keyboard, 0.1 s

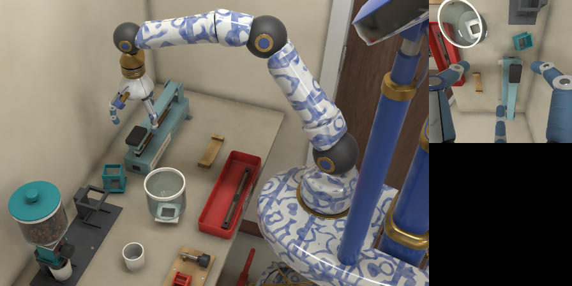R -211 968 1068, 0 100 -1, -64 1 77, 113, tips 0 -64 147, 55 32 147, -56 32 147. Base. Camera 2022, -1 71 71, 100 1 0

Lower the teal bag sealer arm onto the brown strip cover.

esc
